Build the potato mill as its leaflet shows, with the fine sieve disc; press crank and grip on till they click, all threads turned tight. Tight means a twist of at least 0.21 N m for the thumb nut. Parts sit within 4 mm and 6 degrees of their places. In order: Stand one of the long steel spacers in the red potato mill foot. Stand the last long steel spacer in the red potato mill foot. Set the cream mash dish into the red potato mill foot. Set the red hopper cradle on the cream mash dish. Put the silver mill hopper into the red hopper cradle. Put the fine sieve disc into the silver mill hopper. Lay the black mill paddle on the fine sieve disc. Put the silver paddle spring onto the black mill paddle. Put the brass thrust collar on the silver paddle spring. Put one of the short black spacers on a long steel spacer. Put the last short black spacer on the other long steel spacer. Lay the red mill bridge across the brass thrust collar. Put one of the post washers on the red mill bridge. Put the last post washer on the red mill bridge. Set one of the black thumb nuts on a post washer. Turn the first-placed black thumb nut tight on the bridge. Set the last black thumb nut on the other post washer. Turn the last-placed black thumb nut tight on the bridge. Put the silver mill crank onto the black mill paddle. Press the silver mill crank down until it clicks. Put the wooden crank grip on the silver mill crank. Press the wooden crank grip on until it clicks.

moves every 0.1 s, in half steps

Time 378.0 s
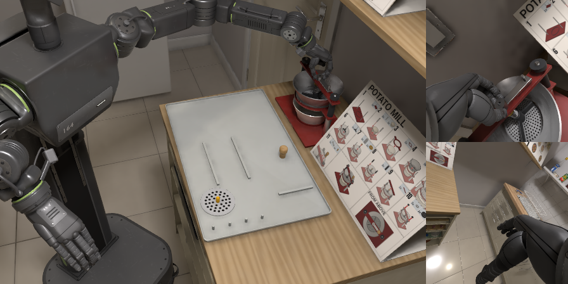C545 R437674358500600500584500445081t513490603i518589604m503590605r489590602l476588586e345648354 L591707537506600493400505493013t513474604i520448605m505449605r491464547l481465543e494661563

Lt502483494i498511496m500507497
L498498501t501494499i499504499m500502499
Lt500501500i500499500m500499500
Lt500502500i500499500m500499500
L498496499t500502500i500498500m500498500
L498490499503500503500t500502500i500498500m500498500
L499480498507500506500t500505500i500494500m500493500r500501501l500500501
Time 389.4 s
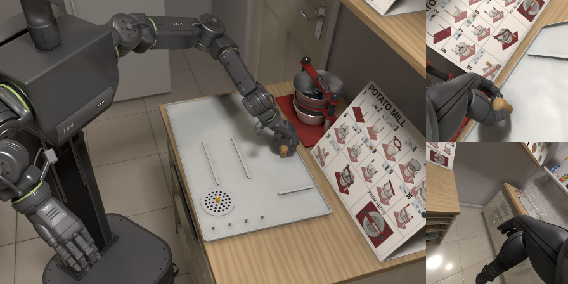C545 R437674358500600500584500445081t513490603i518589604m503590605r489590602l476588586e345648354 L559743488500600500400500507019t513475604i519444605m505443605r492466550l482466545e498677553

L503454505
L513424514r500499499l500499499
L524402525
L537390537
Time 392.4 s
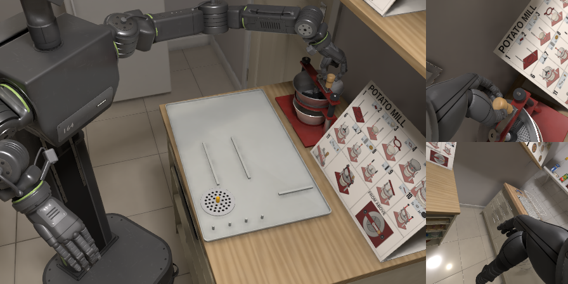C545 R437674358500600500584500445081t513490603i518589604m503590605r489590602l476588586e345648354 L594696520499600500400499508019t513475604i519444605m505443605r491464547l482465543e502662552

L496506499
L498508499
L500510500
L498510499
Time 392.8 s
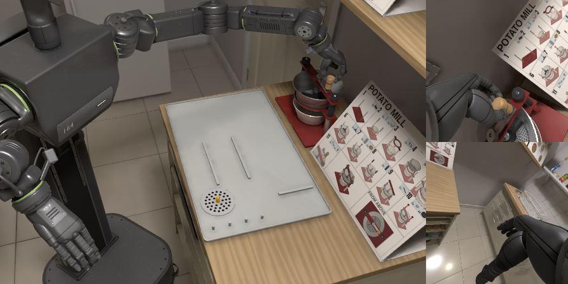C545 R437674358500600500584500445081t513490603i518589604m503590605r489590602l476588586e345648354 L594698520499600500400499508019t513475604i519444605m505443605r491464547l482465543e502663552

L498512499
L498508501
L498504501
hold
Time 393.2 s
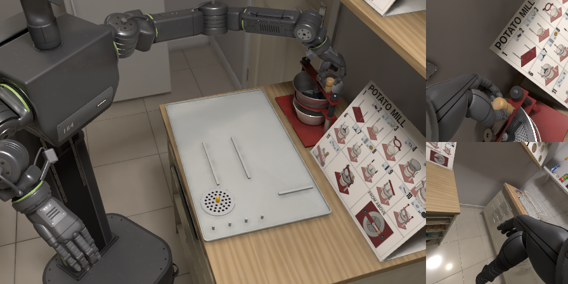C545 R437674358500600500584500445081t513490603i518589604m503590605r489590602l476588586e345648354 L594700520499600500400499508019t513475604i519444605m505443605r491464547l482465543e502663552

hold
hold
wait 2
L496500501
hold
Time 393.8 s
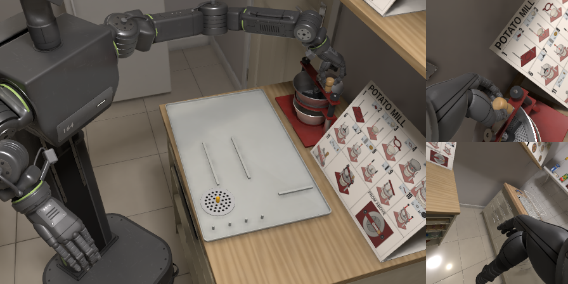C545 R437674358500600500584500445081t513490603i518589604m503590605r489590602l476588586e345648354 L594700520499600500400499508019t513475604i519444605m505443605r491464547l482465543e502663552

hold
Li499510498m499510496
hold
Lt501486495i500507498m500507497
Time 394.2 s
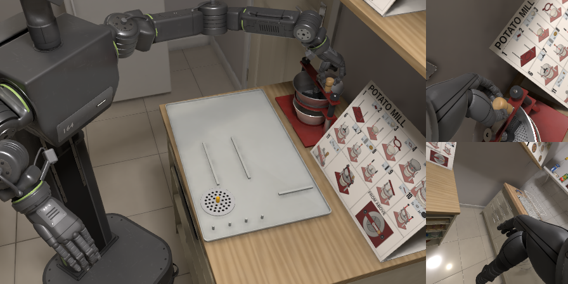C545 R437674358500600500584500445081t513490603i518589604m503590605r489590602l476588586e345648354 L594700520499600500400499508019t513475604i520444605m504443604r491464547l482465543e502663552

Lt500495499i500502499m501502499
Lt500501500i500499499m501499500
L498498501t500501500i499498500m500499500
L498496499t500502500i499498500m500498500
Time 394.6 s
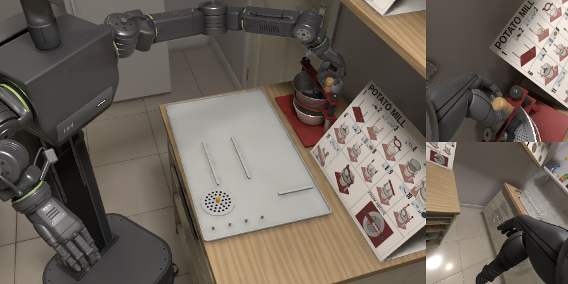C545 R437674358500600500584500445081t513490603i518589604m503590605r489590602l476588586e345648354 L594700520499600500400499508023t513477604i520442605m505442604r491464547l482465543e502663552

L498488499t500502500i499498500m500498500
L498478499501500498500t500507500i500495500m500494500r500500501l500500501
L498472501r500501504l500501503
L500472500m500497501r500501503
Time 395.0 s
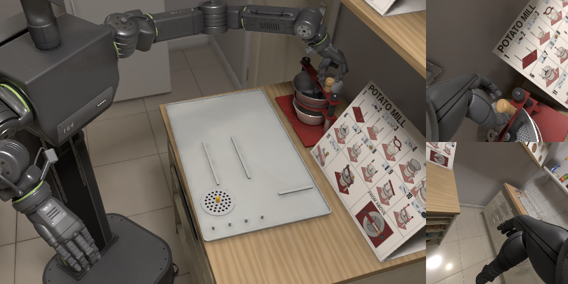C545 R437674358500600500584500445081t513490603i518589604m503590605r489590602l476588586e345648354 L594696520499600500400499508034t513483604i520438605m505436604r491465550l482466545e502663552

L508480500501500498500r500501505l501501504
L521488500r500501504l501501503
L530494498t500501501r500501504l501501503
L530500498r500500502
